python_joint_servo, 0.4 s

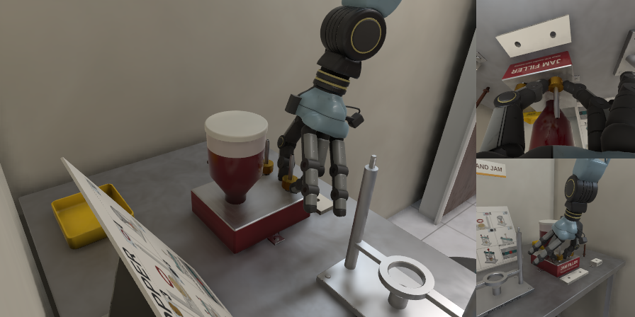R joints 16 33 16 121 -10 7 -93, 697 -1 882, 33 10 -94, -15 99 6, 23, tips 0 -24 175, 30 119 162, 0 22 177, -30 118 162. Torso joints 499. Camera 911 572 1268, -16 -85 -50, -98 18 1
arm.servo_j([0.285, 0.584, 0.275, 2.119, -0.175, 0.126, -1.619])
arm.gripper.move(0.023)
arm.move_thumb(0.000, -0.024, 0.175)
arm.move_index(0.030, 0.119, 0.162)
arm.move_middle(0.000, 0.022, 0.177)
arm.move_ring(-0.030, 0.118, 0.162)
torso.move(0.499)

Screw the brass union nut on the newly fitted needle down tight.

arm.servo_j([0.032, 0.561, 0.036, 2.130, -0.182, 0.104, -1.255])
arm.gripper.move(0.008)
arm.move_thumb(0.000, -0.004, 0.167)
arm.move_index(0.030, 0.106, 0.171)
arm.move_middle(0.000, -0.011, 0.162)
arm.move_ring(-0.030, 0.106, 0.171)
